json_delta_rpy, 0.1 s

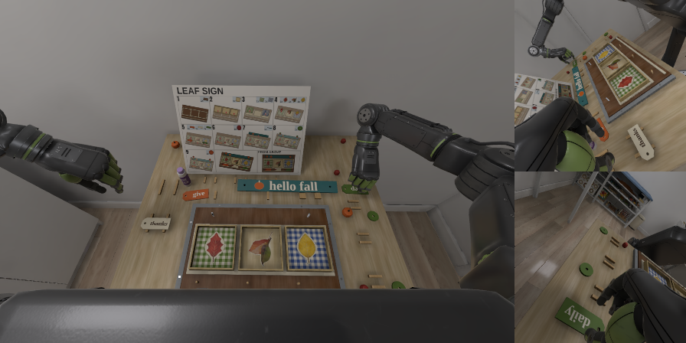R 425 -340 844, -4 0 -100, -100 6 4, 21, tips 15 21 124, 15 72 125, 6 43 74, -10 40 66, -21 39 59. L 319 355 996, -1 0 -100, 1 100 0, 14, tips 15 -27 124, 15 -67 125, 7 -44 74, -10 -40 66, -21 -39 60. Base. Head 0 56. Camera 94 1 1407, 56 0 -83, 0 -100 0

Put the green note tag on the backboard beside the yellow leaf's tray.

{"right": {"position": {"x": -0.9, "y": -1.4, "z": -9.0}}}
